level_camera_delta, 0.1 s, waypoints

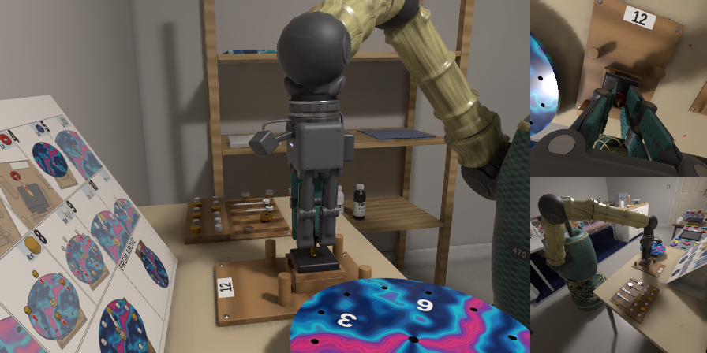R 60 202 494, 1 100 1, -15 -1 99, 18. Camera 284, -1 25 97, 100 2 0

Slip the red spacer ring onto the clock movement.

R500504500500499500498
